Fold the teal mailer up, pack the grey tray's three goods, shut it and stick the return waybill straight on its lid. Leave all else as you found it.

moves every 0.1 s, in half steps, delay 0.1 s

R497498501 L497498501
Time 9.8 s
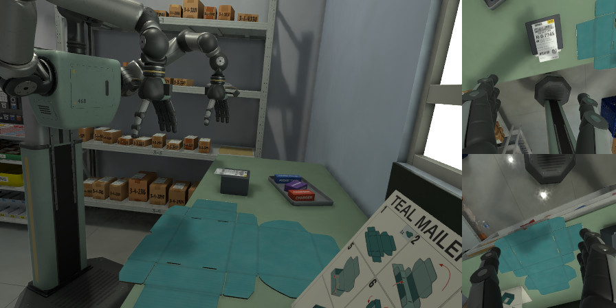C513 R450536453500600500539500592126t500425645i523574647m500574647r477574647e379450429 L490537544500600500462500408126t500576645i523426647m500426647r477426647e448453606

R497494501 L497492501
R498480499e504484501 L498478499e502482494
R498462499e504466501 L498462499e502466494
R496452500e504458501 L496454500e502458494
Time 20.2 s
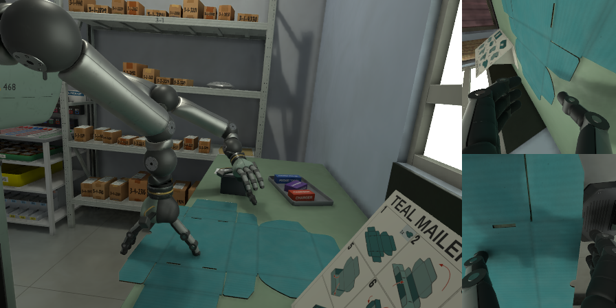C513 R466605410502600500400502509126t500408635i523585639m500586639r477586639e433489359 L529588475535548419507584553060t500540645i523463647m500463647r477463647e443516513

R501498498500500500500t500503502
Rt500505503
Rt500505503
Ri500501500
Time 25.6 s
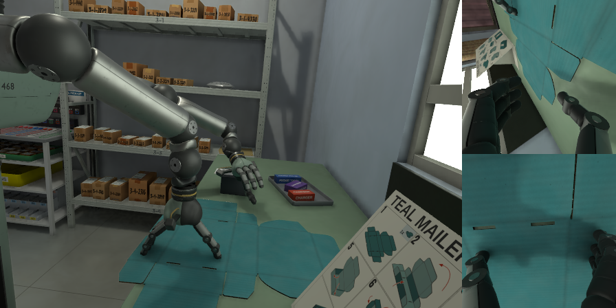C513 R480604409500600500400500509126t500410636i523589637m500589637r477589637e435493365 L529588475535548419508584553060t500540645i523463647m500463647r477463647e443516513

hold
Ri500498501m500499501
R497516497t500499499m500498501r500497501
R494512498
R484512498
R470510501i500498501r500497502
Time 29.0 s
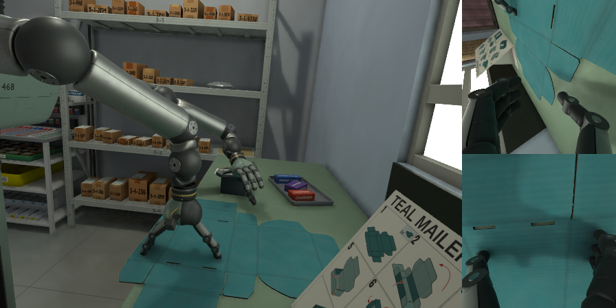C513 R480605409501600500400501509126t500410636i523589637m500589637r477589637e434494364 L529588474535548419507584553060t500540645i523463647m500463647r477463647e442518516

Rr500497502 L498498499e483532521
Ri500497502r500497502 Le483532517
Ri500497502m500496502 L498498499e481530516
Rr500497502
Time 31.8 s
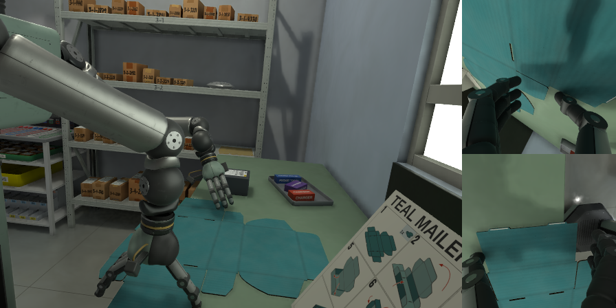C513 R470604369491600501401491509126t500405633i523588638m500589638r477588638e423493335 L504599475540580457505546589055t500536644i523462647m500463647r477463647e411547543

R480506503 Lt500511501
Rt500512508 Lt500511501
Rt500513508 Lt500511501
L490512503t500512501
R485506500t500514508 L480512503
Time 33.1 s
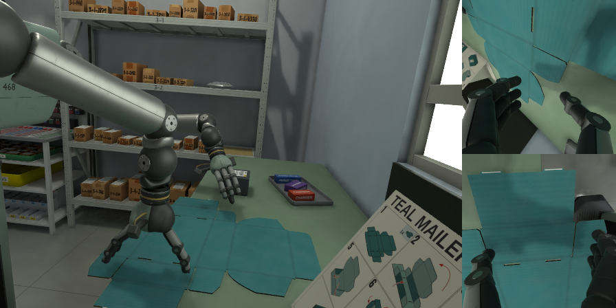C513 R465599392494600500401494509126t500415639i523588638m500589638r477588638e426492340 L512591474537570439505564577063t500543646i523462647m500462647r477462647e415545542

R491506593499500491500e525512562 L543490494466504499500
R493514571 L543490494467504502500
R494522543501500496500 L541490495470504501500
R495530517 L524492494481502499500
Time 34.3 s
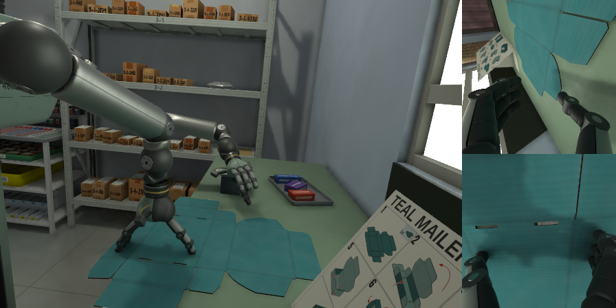C513 R464605411503600499400503509126t500410635i523589637m500589637r477589637e432497355 L524588472534548419508584553060t500540645i523462647m500462647r477462647e427537531

R494510498497500475500m500498501 L510498496
R493510497497500471500i500499501 L510496497500502500500
R493510497497498471500 L508498497
R494510498496498473500i500498501 L508498490
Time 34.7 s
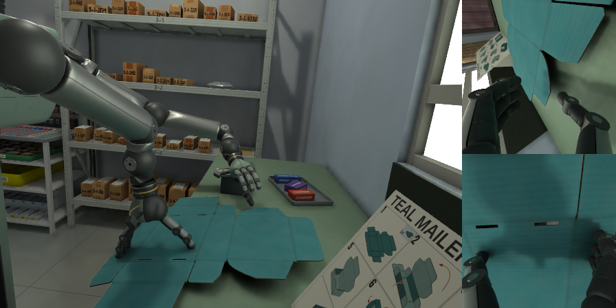C513 R464605411523597498403523509126t500410635i523589637m500589637r477589637e431497352 L527588472534548419508584553060t500540645i523462647m500462647r477462647e431534528

Rt500502502 L505496465
R497508497498500495500m500498502 L503492439502500501500
L498494424
R499508497499498502500t500503502m500498501 L498494428
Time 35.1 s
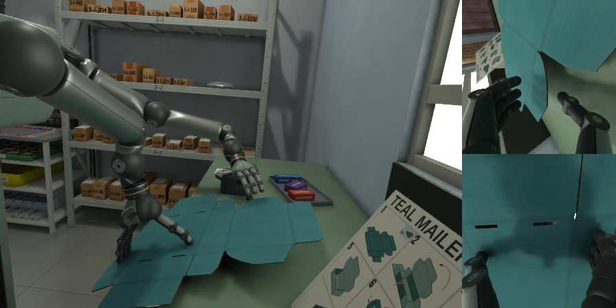C513 R463605411532595496406532509126t500409635i523588638m500588638r477589637e431498351 L528588463533549419508584554060t500540645i523462647m500462647r477462647e433533524

R501508496502498512500r500499501 L493498454499504493500
R503508497502500522500m500498501 L489498485499506487500
R503508497502500529500t500504502e504498510 L487502501500508485500
R503508497503498531500r500498501e506500517 L488502504500508485500
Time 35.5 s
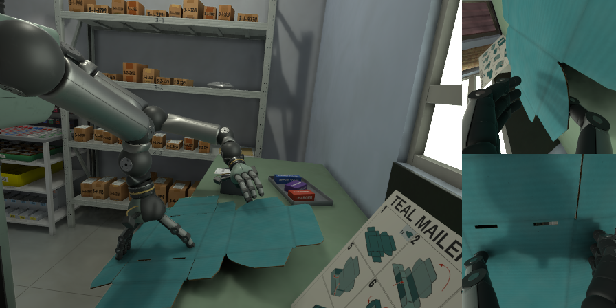C513 R464605411521598497403521509126t500409635i523588637m500588637r477589637e431498352 L527588455533546418515583553060t500540645i523462647m500462647r477462647e431537521

R503508497504498534500t500504503e505502519 L488500502498506484500
R501510496504500534500 L487498501500508483500t500499501e486516509
R501510496504500523500i500498501 L478488502504512478500t500498501e484520517
Rr500497501 L471476503507516473500
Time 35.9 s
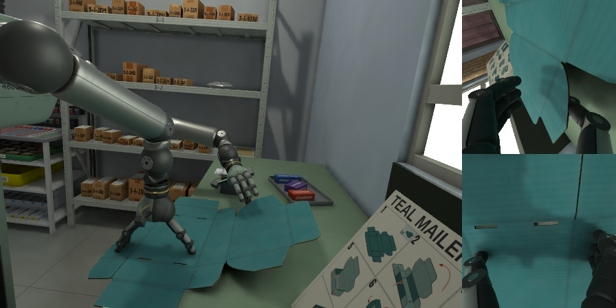C513 R464605411501600500400501509126t500409635i523589637m500589637r477589637e432497355 L524588455534542416529581552062t500542645i523462647m500462647r477462647e429540524

Rt500505503m500497501 L464472503509518471500t500496500
Rt500505503i500498501 L462474502509520471500
L462476502509520473500t500496499
Rt500505504 L462480502509518473500t500496499
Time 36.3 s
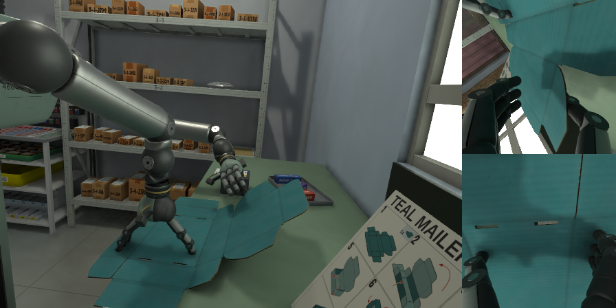C513 R464605411501600500400500509126t500409635i523589637m500588637r477588637e432497355 L517583456530540414553569550061t500541646i523462647m500462647r477462647e423543531

L460484503510520474500t500496499
Rm500498502 L460486503510520474500
L462488504509518471500
Rt500506503 L459492505509518471500
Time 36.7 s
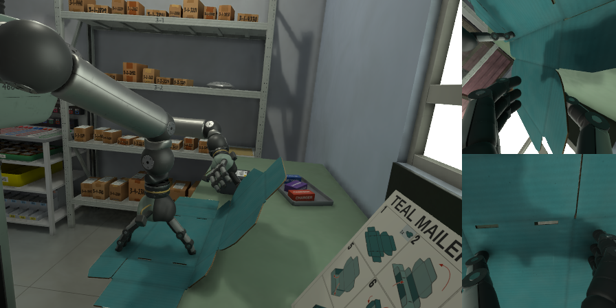C513 R464605411501600500400501509126t500410636i523588637m500588637r477588637e432497355 L509579457526541412572552545060t500540645i523462647m500462647r477462647e419544537

R497514497r500498502 L459494505511518472500
R497514497 L459498505511518472500
L459498505509518471500
L457500506509518471500t500496500
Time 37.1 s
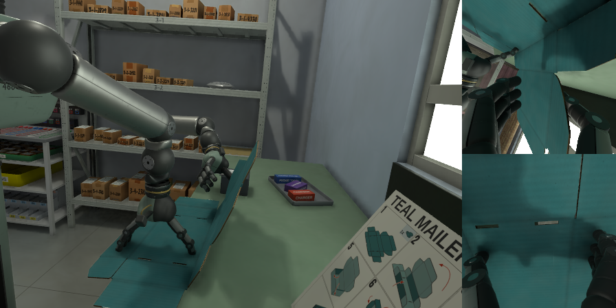C513 R464605411501600500400501509126t500410635i523588637m500588638r477588638e432497355 L501578458523542412587531538060t500540645i523462647m500462647r477462647e414544544

Rt500506504i500498502 L451504509509516471500
L447506509507514471500
L447506509506512468500
Ri500497501 L449506508505512472500
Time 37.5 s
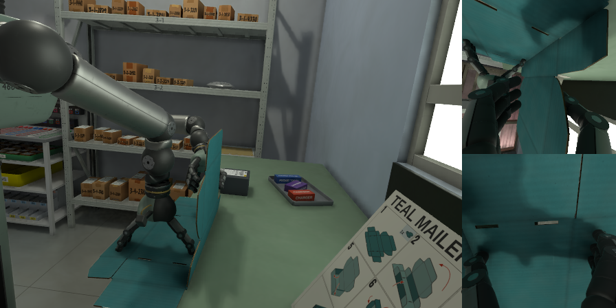C513 R464605411500600500400500509126t500410635i523588638m500588638r477588638e432497355 L490578460522543412596507528059t500539645i523462647m500462647r477462647e406544552

Rt500506505 L468504504502508484500t500497500
L496502500501502496500
Rt500507505i500498501 L536504495502496512500
Rr500499500 L570510491504492523500
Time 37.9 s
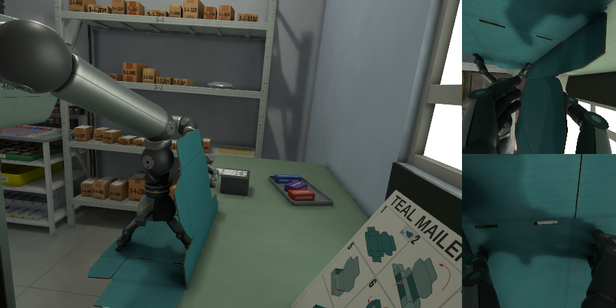C513 R464604411501600500400501509126t500410636i523587638m500588638r477588638e432497355 L486579461523542412597498524059t500539645i523462647m500462647r477462647e401544556

Ri500499501 L583522492507488526500t500498500
L578536493509486525500
Rm500498501 L566548496513486522500t500499500
Rt500506503r500499501 L555552498513488520500t500500499
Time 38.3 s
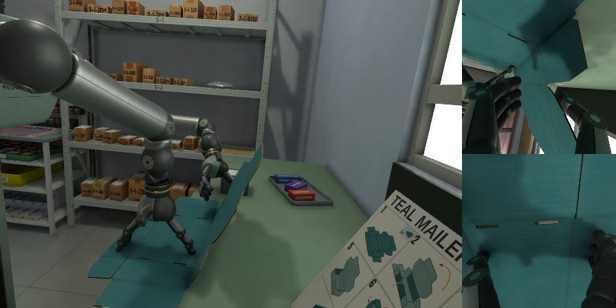C513 R464604411501600500400501509126t500410636i523588638m500588638r477588637e432497355 L503586460521551417593514533057t500538645i523462647m500462647r477462647e415541545

L530534499510492513500t500501500
Rm500498501 L512512498t500502500
hold
hold
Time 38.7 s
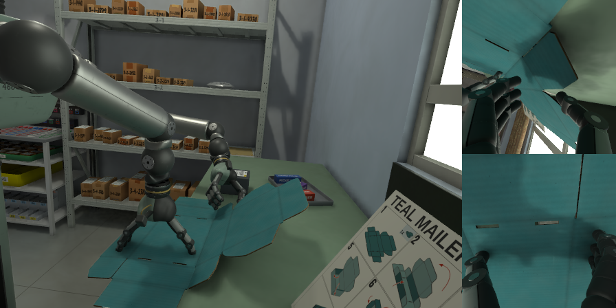C513 R464605411501600500400501509126t500410636i523588638m500588638r477588638e432497355 L509592460521557420591520538058t500538645i523462647m500462647r477462647e423539537

Lt500501500
hold
hold
L499500497
Ri500499500
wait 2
R497516497t500503502i500502498m500501498r500502498 L495508513503498514500t500497500i500504500m500504500r500504500
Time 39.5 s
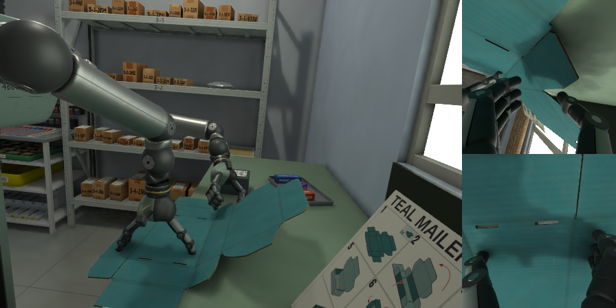C513 R464605411501600500400501509126t500410636i523588637m500588638r477588638e432497355 L509592460521557421591519538059t500539645i523462647m500462647r477462647e423539537

Rt500503501i500503497 L491518527505496530500t500495500i500505500m500505500r500505500
R497516497t500502501m500502497r500503497 L490522530507496535500i500505500m500505500r500505500
Ri500503498 L489518528511498532500t500495500i500505500m500505500r500505500
Rt500502502i500501500m500502499 L484506519517506516500t500499500i500505500m500505500r500505500
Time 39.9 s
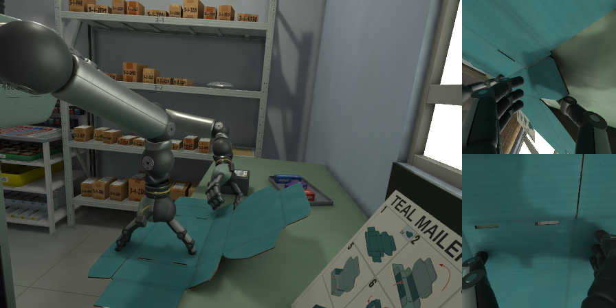C513 R464605411501600500400501509126t500409634i523590635m500589636r477590635e432497355 L507596466511564424584536541051t500536645i523467647m500467647r477467647e427535535

Rt500500501 L478494511525514497500t500493499i500504499m500504499r500504499e507474514
Rt500502502i500498502m500500501r500498502 L473490504529518488500t500484496i500508498m500508498r500508498
Rt500505503i500496502m500497502r500496502 L472486500527518485500t500475492i500511497m500511497r500511497
Rt500505503m500497502r500497502 L475486497527520485500t500479493e504474517
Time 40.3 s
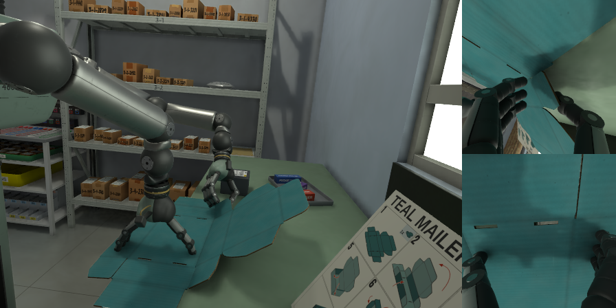C513 R464605411501600500400501509126t500408634i523591635m500590635r477591635e432497355 L502596469505576435588527539035t500527643i523474646m500474646r477474646e430529536

Rt500503502i500498501m500498501 L479490494527520485500t500508503i500496502m500496502r500496502e510470508
Rt500504503 L482490491526520484500t500516505
Rt500506504i500497502m500497502r500497502 L482490491526522484500t500519506i500493502m500493502r500493502
L485490490526522484500t500513503
